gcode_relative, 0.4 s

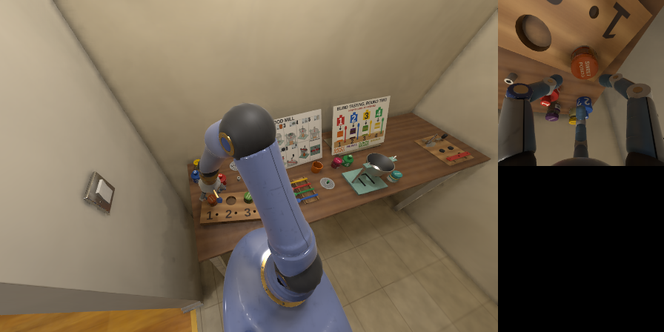R 464 209 103, 24 12 -96, 17 97 17, 64, tips 0 -40 147, 34 19 147, -34 20 147. Base. Head -14 50. Camera 14 133 784, 62 -16 -77, -24 -97 0

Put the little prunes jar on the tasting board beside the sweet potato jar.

G91 G1 X54.5 Y-6.6 Z7.9 A14.6 B-0.5 C-19.3 S63.8
